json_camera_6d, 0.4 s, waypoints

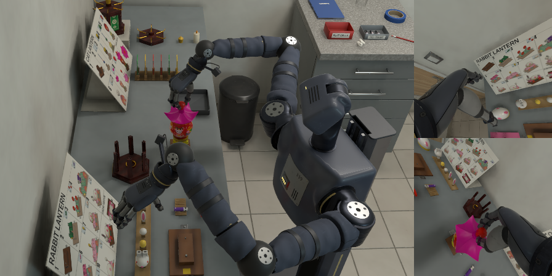R -94 -127 1901, -5 73 68, -83 34 -43, 18, tips 14 30 124, 24 62 125, 7 64 126, -10 43 56, -22 42 51. L -182 201 1368, -6 73 68, 93 -20 30, 96, tips 15 12 123, 21 -106 124, 4 -106 125, -13 -107 122, -28 -104 102. Base. Camera 1429, 6 -73 -68
{"right": {"position": [-0.094, -0.127, 1.901], "rotation": [0.550, 0.589, -0.592, -0.834, 0.345, -0.431], "gripper": 0.018, "thumb": [0.014, 0.030, 0.124], "index": [0.024, 0.062, 0.125], "middle": [0.007, 0.064, 0.126], "ring": [-0.010, 0.043, 0.056], "little": [-0.022, 0.042, 0.051]}, "left": {"position": [-0.182, 0.201, 1.368], "rotation": [-0.353, -0.651, 0.672, 0.934, -0.202, 0.295], "gripper": 0.096, "thumb": [0.015, 0.012, 0.123], "index": [0.021, -0.106, 0.124], "middle": [0.004, -0.106, 0.125], "ring": [-0.013, -0.107, 0.122], "little": [-0.028, -0.104, 0.102]}, "base": [0.000, 0.000, 0.000]}

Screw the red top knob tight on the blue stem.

{"right": {"position": [-0.093, -0.126, 1.901], "rotation": [-0.085, 0.676, -0.732, -0.995, -0.097, 0.026], "gripper": 0.004, "thumb": [0.018, 0.058, 0.114], "index": [0.022, 0.050, 0.121], "middle": [0.006, 0.049, 0.119], "ring": [-0.010, 0.043, 0.056], "little": [-0.022, 0.042, 0.050]}, "left": {"position": [-0.182, 0.201, 1.368], "rotation": [-0.353, -0.651, 0.672, 0.934, -0.201, 0.296], "gripper": 0.096, "thumb": [0.015, 0.012, 0.123], "index": [0.021, -0.106, 0.124], "middle": [0.004, -0.106, 0.125], "ring": [-0.013, -0.107, 0.122], "little": [-0.028, -0.104, 0.102]}, "base": [0.000, 0.000, 0.000]}
